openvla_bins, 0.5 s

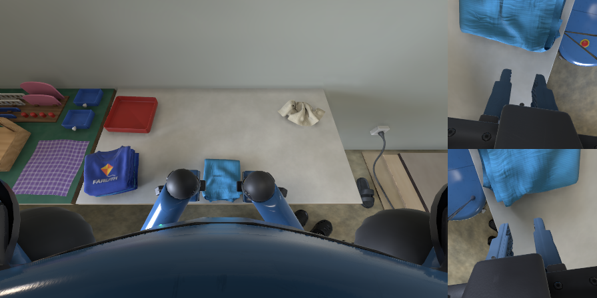R 84 139 672, -1 21 98, 1 -98 21, 30. L -103 139 677, 1 23 97, 0 97 -23, 29. Base. Camera 785, 0 -47 -88

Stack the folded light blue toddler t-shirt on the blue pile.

117 89 161 123 132 129 93 141 87 159 126 128 132 98 128 128 128
